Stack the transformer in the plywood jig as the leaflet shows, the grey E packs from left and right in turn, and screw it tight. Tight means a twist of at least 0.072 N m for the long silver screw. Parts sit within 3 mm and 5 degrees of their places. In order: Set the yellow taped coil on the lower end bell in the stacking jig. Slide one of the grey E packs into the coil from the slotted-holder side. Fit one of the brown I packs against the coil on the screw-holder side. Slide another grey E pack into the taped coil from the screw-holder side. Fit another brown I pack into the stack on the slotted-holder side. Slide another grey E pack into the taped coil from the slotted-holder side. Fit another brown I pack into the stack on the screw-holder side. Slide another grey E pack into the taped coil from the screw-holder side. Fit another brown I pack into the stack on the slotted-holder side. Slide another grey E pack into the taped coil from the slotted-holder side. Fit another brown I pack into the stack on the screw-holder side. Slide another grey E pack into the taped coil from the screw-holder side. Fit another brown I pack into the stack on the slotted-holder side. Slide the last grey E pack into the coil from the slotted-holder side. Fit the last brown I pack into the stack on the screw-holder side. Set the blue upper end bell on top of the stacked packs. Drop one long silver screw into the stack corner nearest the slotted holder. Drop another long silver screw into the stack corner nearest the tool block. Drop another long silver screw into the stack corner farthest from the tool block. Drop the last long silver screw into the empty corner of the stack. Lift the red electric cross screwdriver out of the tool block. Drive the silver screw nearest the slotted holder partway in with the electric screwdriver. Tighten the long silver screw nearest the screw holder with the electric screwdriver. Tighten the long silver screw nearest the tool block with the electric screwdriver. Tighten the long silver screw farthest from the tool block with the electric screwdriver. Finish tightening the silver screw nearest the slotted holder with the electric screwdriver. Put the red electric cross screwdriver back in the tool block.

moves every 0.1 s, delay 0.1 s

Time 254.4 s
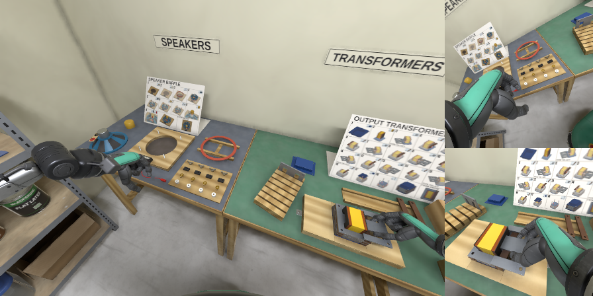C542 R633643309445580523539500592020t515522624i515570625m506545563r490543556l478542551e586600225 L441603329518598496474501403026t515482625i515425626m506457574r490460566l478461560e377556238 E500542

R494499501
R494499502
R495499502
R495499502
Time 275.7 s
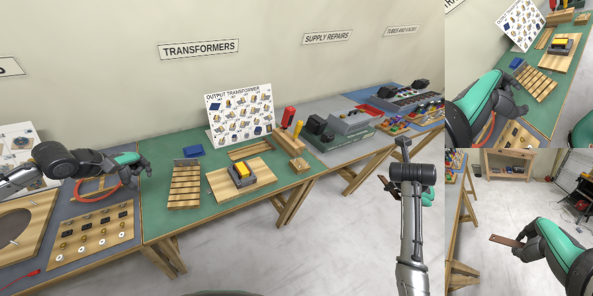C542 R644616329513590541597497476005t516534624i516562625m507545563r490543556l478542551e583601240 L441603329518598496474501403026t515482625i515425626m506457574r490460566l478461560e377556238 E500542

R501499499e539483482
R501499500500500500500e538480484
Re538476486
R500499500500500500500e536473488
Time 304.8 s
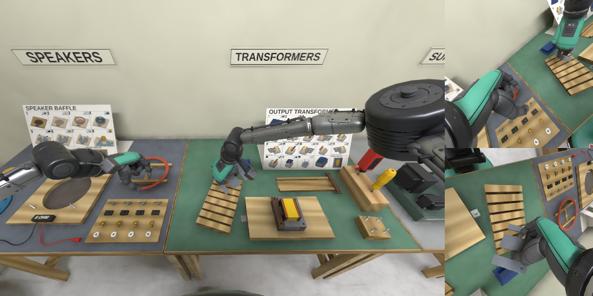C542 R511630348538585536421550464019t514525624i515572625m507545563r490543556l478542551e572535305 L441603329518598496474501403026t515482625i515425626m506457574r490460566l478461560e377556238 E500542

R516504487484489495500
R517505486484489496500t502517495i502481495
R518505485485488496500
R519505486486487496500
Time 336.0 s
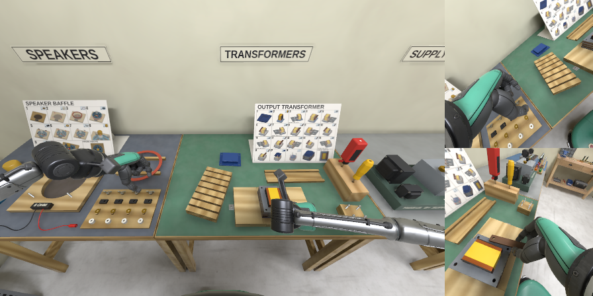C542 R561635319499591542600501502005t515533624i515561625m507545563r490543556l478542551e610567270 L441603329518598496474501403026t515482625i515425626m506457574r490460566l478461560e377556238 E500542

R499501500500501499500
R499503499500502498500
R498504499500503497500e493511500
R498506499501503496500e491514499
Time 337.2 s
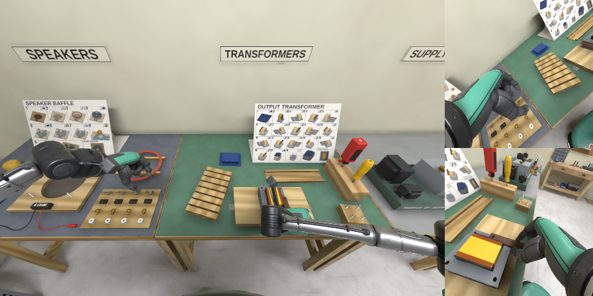C542 R561642319506591542600495497005t515533624i515561625m507545563r490543556l478542551e605575269 L441603329518598496474501403026t515482625i515425626m506457574r490460566l478461560e377556238 E500542

hold
hold
Rt501510497i501491497
Rt501500500i500499500e499504496
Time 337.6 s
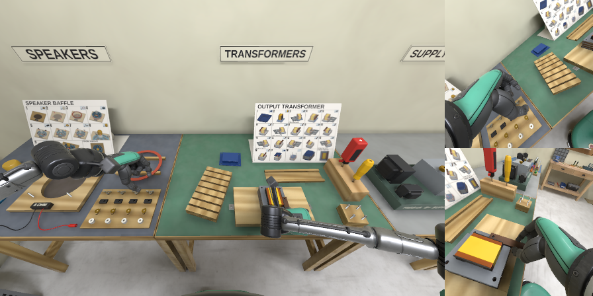C542 R561642319506591542600495497005t515533624i515561625m507545563r490543556l478542551e605575269 L441603329518598496474501403026t515482625i515425626m506457574r490460566l478461560e377556238 E500542

Rt500499500i500501500
R500500500t500498500i500501500e499505495
R500499501t500498500i500502500e499505495
R500498500t500498500i500502500e499505494
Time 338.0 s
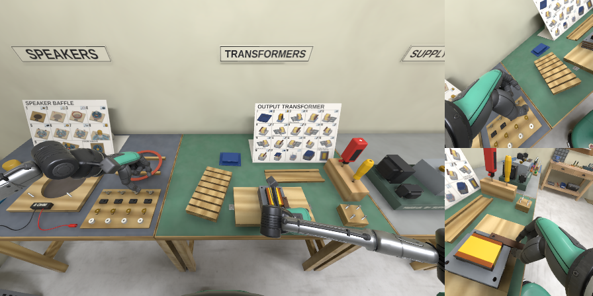C542 R561642319506591542600494497009t515530624i515563625m507545563r490543556l478542551e605577267 L441603329518598496474501403026t515482625i515425626m506457574r490460566l478461560e377556238 E500542

R500496498t500496500i500504500m500499504r500500503l501498502e500503494
R500494494r500499504l501497503e502503493
R500493487m499499508r500498507l500498505e503504489
R499494481501499499500m499500505e505505485
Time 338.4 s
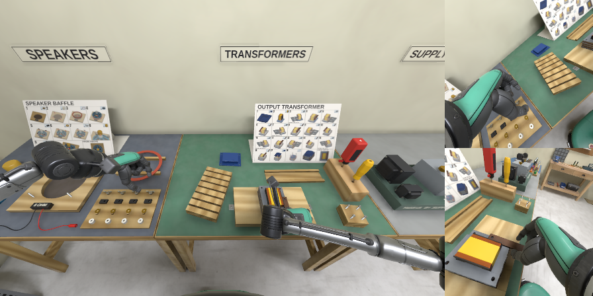C542 R561640316506591542600495497014t515526624i515567625m507544567r490541560l479539554e605579263 L441603329518598496474501403026t515482625i515425626m506457574r490460566l478461560e377556238 E500542

R498495478501496500500m500501504r500500504l500500503e507504482
R496499477500492501500m500500502r500500502e509502479
R494502481499488503500m500500502r500500502l501500502e510500479
R493503486499486503500m500500502e511497481
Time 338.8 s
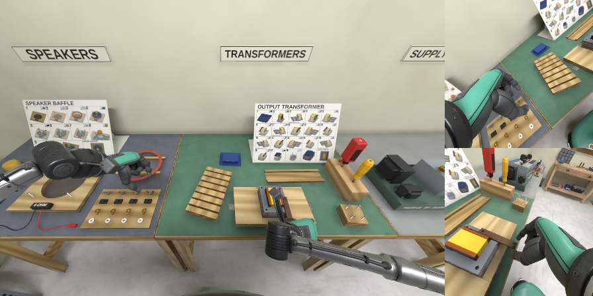C542 R558639307500591542600497508014t515526624i515568626m506544572r490541564l478539558e609580255 L441603329518598496474501403026t515482625i515425626m506457574r490460566l478461560e377556238 E500542

R494506491500488503500m500500502r500500502l501500502
R495506495500491502500m500500502
R497505498500495501500l500500501
R499504499e500502495
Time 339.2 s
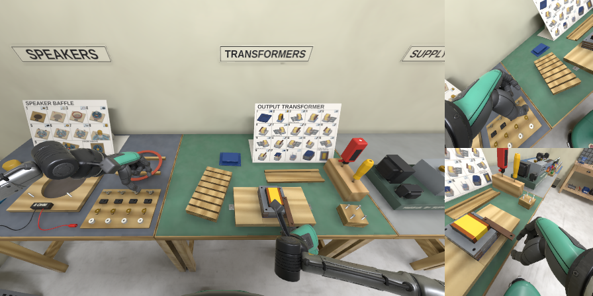C542 R556641304491591542598499522014t515526624i515568626m506544574r490541566l479539559e611578251 L441603329518598496474501403026t515482625i515425626m506457574r490460566l478461560e377556238 E500542

hold
R500501500
hold
hold
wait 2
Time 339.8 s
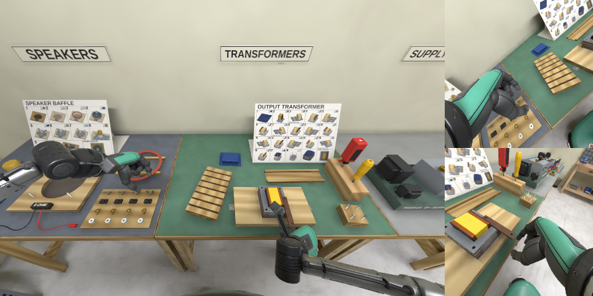C542 R556642304491591542598500522014t515526624i515568626m506544574r490541566l479539560e611579250 L441603329518598496474501403026t515482625i515425626m506457574r490460566l478461560e377556238 E500542

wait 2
R500500501
R500500502
R500500503499500501500
R500500504
R501500505
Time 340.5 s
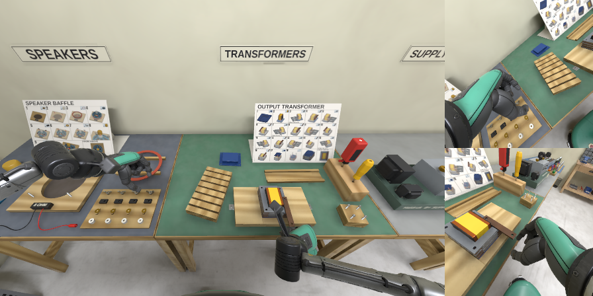C542 R556642305490591541598500522014t515526624i515568626m506544574r490541566l479539560e611579251 L441603329518598496474501403026t515482625i515425626m506457574r490460566l478461560e377556238 E500542

R500500505
R500500506
R500500506
R500500506
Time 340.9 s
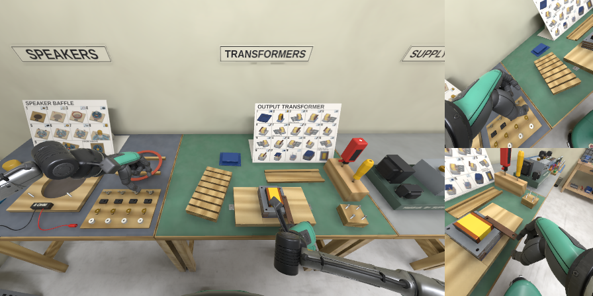C542 R556642308490591541598501522014t515526624i515568625m506544574r490541566l479539560e611579252 L441603329518598496474501403026t515482625i515425626m506457574r490460566l478461560e377556238 E500542

R500500505i499500500
R500500505
R500500506
R500499506
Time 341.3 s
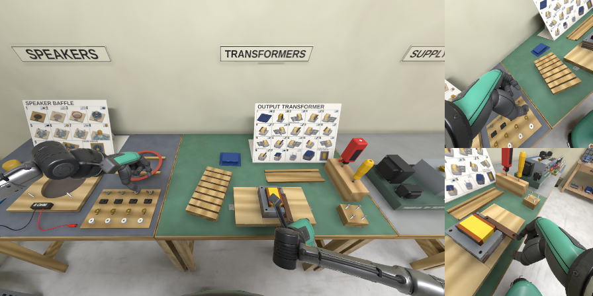C542 R556642310490591541598500522014t515526624i515568625m506544574r490541566l479539560e610579252 L441603329518598496474501403026t515482625i515425626m506457574r490460566l478461560e377556238 E500542

R500499506
R500500505
R500500505
R500500506
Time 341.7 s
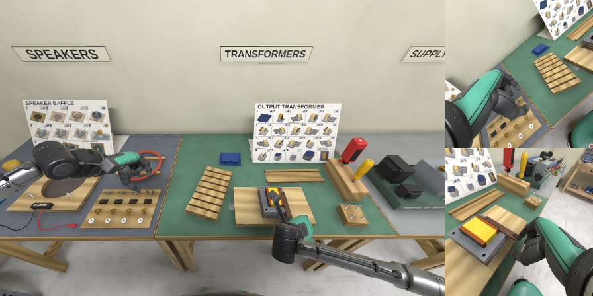C542 R556642312490591541598500522015t515526624i515568626m506544574r490541566l479539560e610580253 L441603329518598496474501403026t515482625i515425626m506457574r490460566l478461560e377556238 E500542

R500500506
R500500506i501500500
R500499505
R500499505
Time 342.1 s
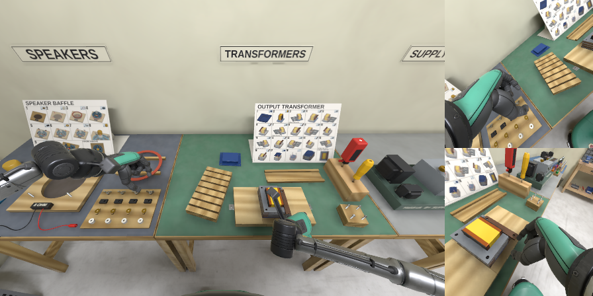C542 R556642315490591541598500522015t515526624i515568626m506544574r490541566l479539560e609580254 L441603329518598496474501403026t515482625i515425626m506457574r490460566l478461560e377556238 E500542

R500500505
R500500505
R500500504i499500500
hold
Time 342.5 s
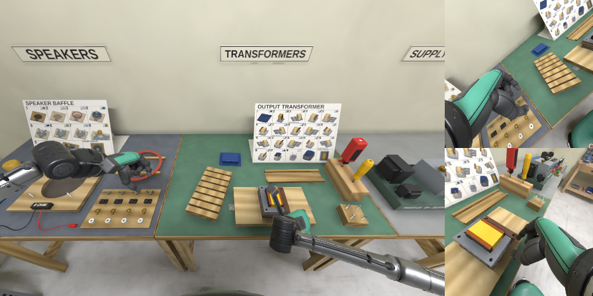C542 R556642317491591541598500522015t515526624i516568626m506544574r490541566l479539560e608580255 L441603329518598496474501403026t515482625i515425626m506457574r490460566l478461560e377556238 E500542

R500500501
hold
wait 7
R500499501
R500499502
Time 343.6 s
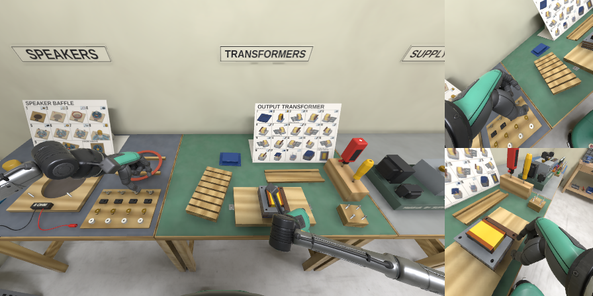C542 R556642318490591541598500522015t515526624i515568626m506544574r490541566l479539560e608580255 L441603329518598496474501403026t515482625i515425626m506457574r490460566l478461560e377556238 E500542

R500500502
R500500502
R500500502
hold
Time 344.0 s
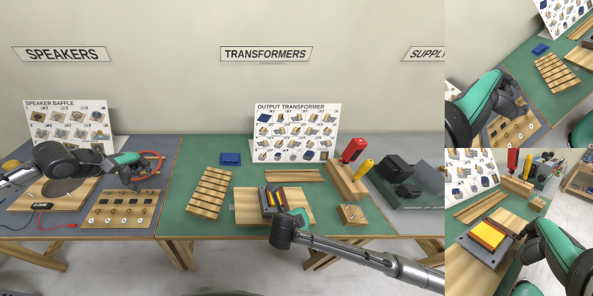C542 R556642318491591541598500522015t515526624i515568626m506544574r490541566l479539560e608580255 L441603329518598496474501403026t515482625i515425626m506457574r490460566l478461560e377556238 E500542

R500500501
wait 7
R500499499i501499500
R500498497
R500493494
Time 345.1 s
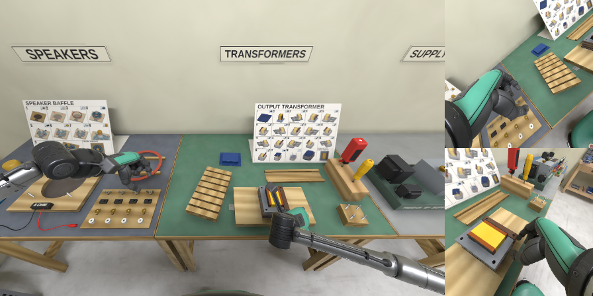C542 R556642318491591541598500522014t515526624i516568626m506544574r490541566l479539560e608580255 L441603329518598496474501403026t515482625i515425626m506457574r490460566l478461560e377556238 E500542

R500487493
R501483494500497500500i499500500
R502481498499494499500e510487501
R502484505499489498500e511484503
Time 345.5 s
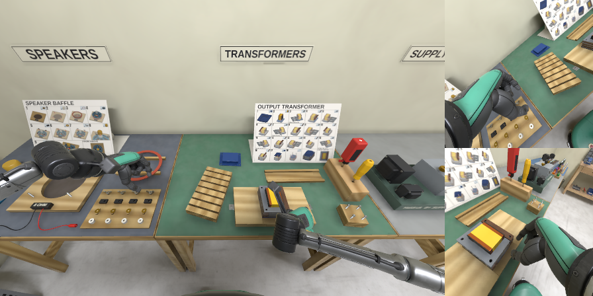C542 R556635316489591540597500526014t515526624i515568626m506544574r490541566l479539560e611577255 L441603329518598496474501403026t515482625i515425626m506457574r490460566l478461560e377556238 E500542

R503488511499485498500
R504492514499483498500
R504494515499482498500
R505496516499481498500
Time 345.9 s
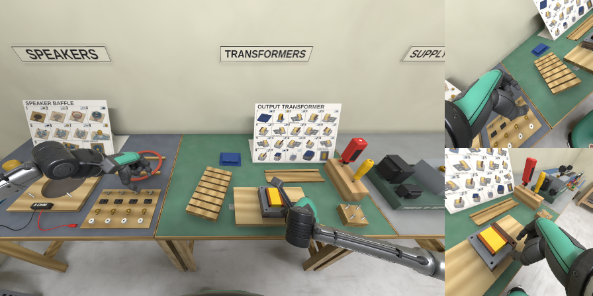C542 R557631321483592535587497549014t515526624i515568626m506544574r490541566l479539560e617569254 L441603329518598496474501403026t515482625i515425626m506457574r490460566l478461560e377556238 E500542

R506497515498480499500
R506497515498480500500
R507498514498480500500
R507499513498481500500
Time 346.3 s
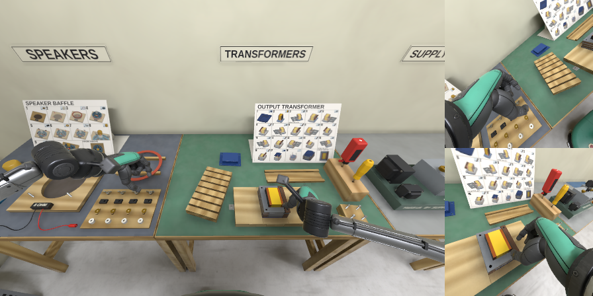C542 R559631327475593526569498572014t515526624i515568626m506544574r490541566l479539560e622561252 L441603329518598496474501403026t515482625i515425626m506457574r490460566l478461560e377556238 E500542

R507499512498481501500
R507500511498480502500
R508502510498480503500
R508503508498481504500
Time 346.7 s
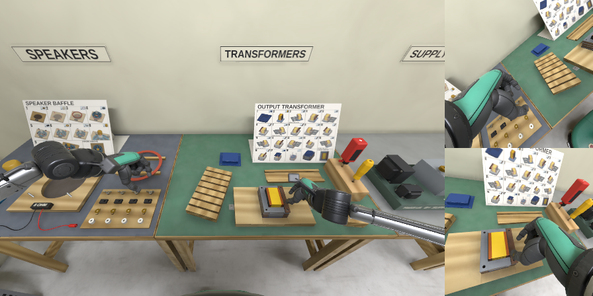C542 R562631331467593515545502589014t515526624i515568626m506544574r490541566l479539560e625553249 L441603329518598496474501403026t515482625i515425626m506457574r490460566l478461560e377556238 E500542

R508504506499481505500
R508504505499481505500
R507505504499481505500
R506505503500483506500
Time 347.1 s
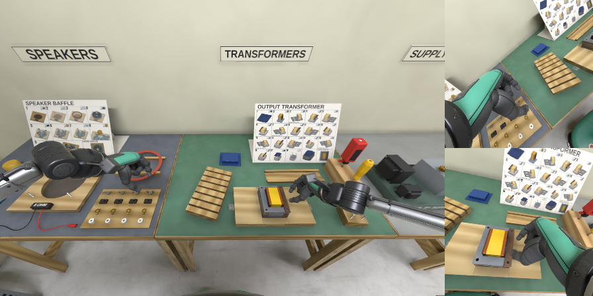C542 R565633333458591502518506598014t515526624i515568626m506544574r490541566l479539560e627549248 L441603329518598496474501403026t515482625i515425626m506457574r490460566l478461560e377556238 E500542

R506506501501484506500
R505506499501486505500
R504505499501488505500
R503504499501489505500
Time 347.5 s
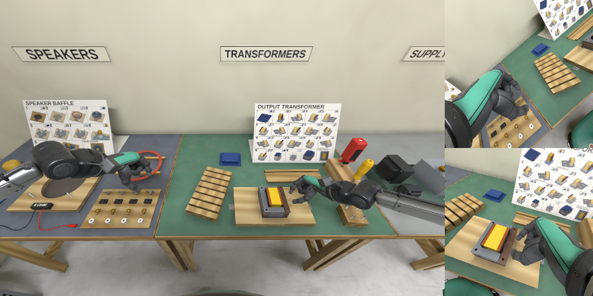C542 R567635333451587495498505600014t515526624i515568626m506544574r490541566l479539560e627548249 L441603329518598496474501403026t515482625i515425626m506457574r490460566l478461560e377556238 E500542

R503504499501489504500
R502505497501488505500
R502506497502487506500
R502505498502489505500
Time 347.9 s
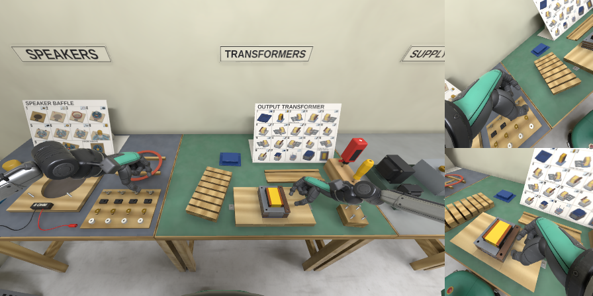C542 R569638332447584488481503598014t515526624i515568626m506544574r490541566l479539560e626551250 L441603329518598496474501403026t515482625i515425626m506457574r490460566l478461560e377556238 E500542

R501503498502492504500
R500501499
hold
hold
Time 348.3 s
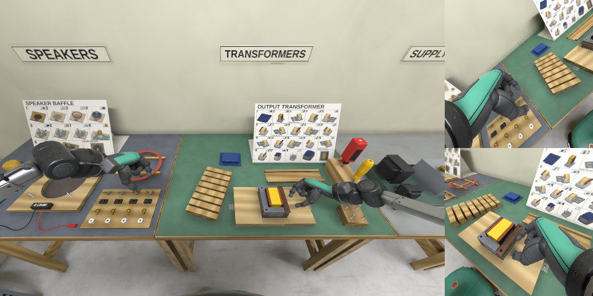C542 R569639332445582485474500597014t515526624i515568626m506544574r490541566l479539560e625554250 L441603329518598496474501403026t515482625i515425626m506457574r490460566l478461560e377556238 E500542

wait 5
R500502499
R500503499
R499504500
R499505500501499500500
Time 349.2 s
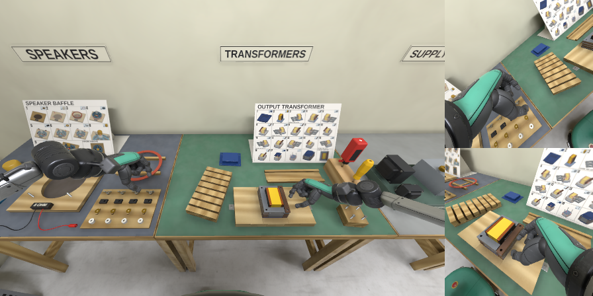C542 R569640332445582485475500597014t515526624i515568626m506544574r490541566l479539560e625554250 L441603329518598496474501403026t515482625i515425626m506457574r490460566l478461560e377556238 E500542

R499506500
R499506500
R499505499
R499505499
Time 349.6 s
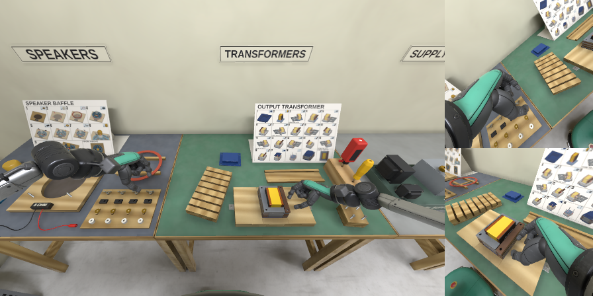C542 R569642332445583485474500596014t515526624i515568626m506544574r490541566l479539560e624556250 L441603329518598496474501403026t515482625i515425626m506457574r490460566l478461560e377556238 E500542

R498504500
R498502500
R498501500
R498500500
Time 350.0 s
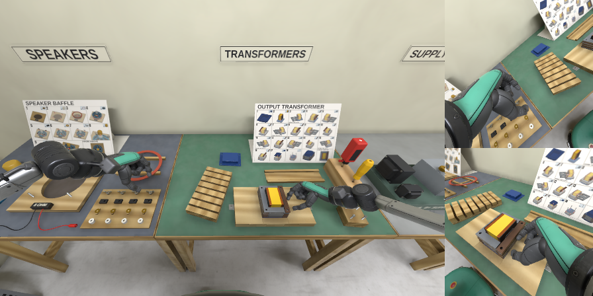C542 R568644331445583485474500596014t515526624i515568626m506544574r490541566l479539560e624557251 L441603329518598496474501403026t515482625i515425626m506457574r490460566l478461560e377556238 E500542

R497500500
R497499500
hold
R498500500
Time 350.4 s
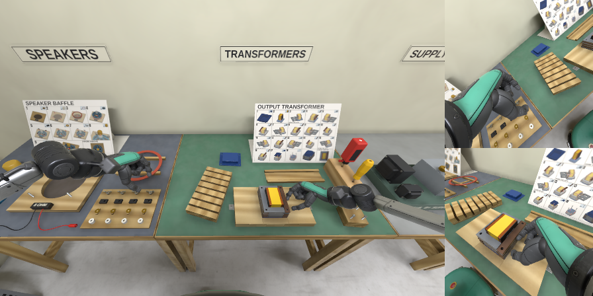C542 R567644332445583485474500597014t515526624i515567626m506544574r490541566l479539560e623557251 L441603329518598496474501403026t515482625i515425626m506457574r490460566l478461560e376556238 E500542

R498500500
hold
R498500499
hold
R500500500i501501500
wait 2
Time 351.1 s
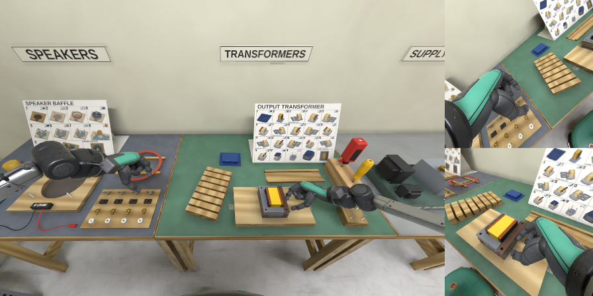C542 R567644332446583485474500597014t515526624i515567625m506544574r490541566l479539560e623557251 L441603329518598496474501403026t515482625i515425626m506457574r490460566l478461560e376556238 E500542

R499499500
hold
hold
Ri500501500
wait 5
L498498501500501501500e501503500
L494495504499503502500e504510503
L490491506499506503500e508519504
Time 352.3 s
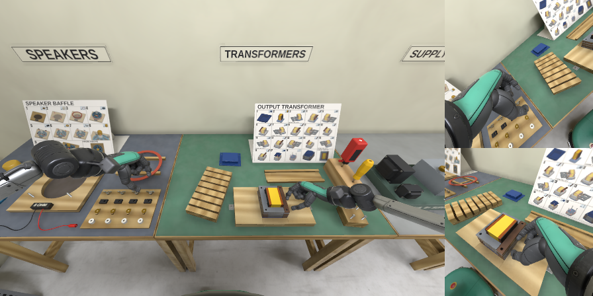C542 R567644332445583485474500597014t515526624i515567625m506544574r490541566l479539560e623557251 L440602330516599495472500404026t515482625i515425626m506457574r490460566l478461560e377558238 E500542

Ri499501501 L488486507498511503500e512527507
L489482505497516503500e516532512
L493480502498521501500e519532517
L497480499499524499500e521530518
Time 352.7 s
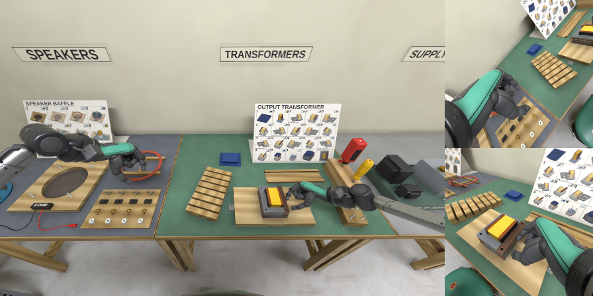C542 R567644332445583485474500597014t515526624i515567626m506544574r490541566l479539560e623557251 L436595331511599489451496413026t515482625i515425626m506457574r490460566l478461560e384571243 E500542

L500482497500523497500e520524518
L501486497501518497500e515516514
Ri500502500 L501492498501511498500e509509509
hold
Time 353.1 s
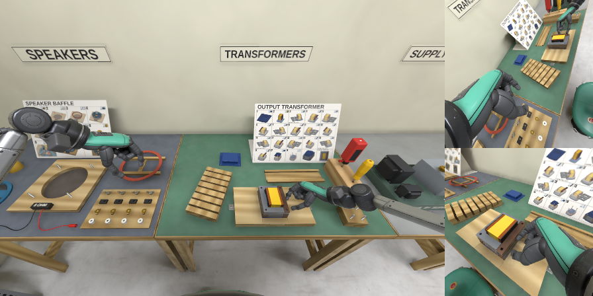C542 R567644332445583485474500597014t515526624i515567626m506544574r490541566l479539560e623557251 L436589330512598488430500429026t515482625i515425626m506457574r490460566l478461560e390578249 E500542

L500499499500501500500
hold
hold
R501499500t501497500i501504499
R502497500t500492500i501511499
